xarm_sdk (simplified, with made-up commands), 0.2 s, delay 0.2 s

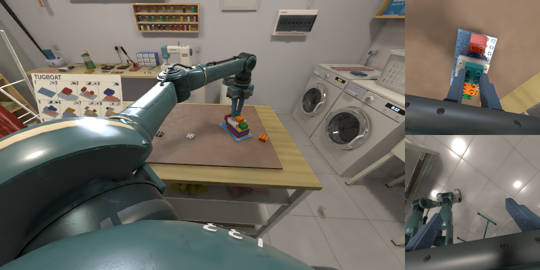R 302 -413 229, 0 0 -100, 0 -100 0, 110. L 605 344 120, -1 0 -100, 95 -31 0, 25. Base. Head 45 41. Camera 89 59 459, 53 53 -66, 71 -71 0
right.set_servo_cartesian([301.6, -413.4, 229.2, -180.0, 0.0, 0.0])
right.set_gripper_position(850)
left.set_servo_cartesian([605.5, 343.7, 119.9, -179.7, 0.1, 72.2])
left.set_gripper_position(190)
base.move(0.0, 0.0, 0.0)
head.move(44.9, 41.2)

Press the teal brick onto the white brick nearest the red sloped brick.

right.set_servo_cartesian([301.5, -413.3, 229.2, -180.0, 0.0, 0.0])
left.set_servo_cartesian([605.2, 343.1, 112.5, -179.8, 0.1, 72.2])
left.set_gripper_position(0)
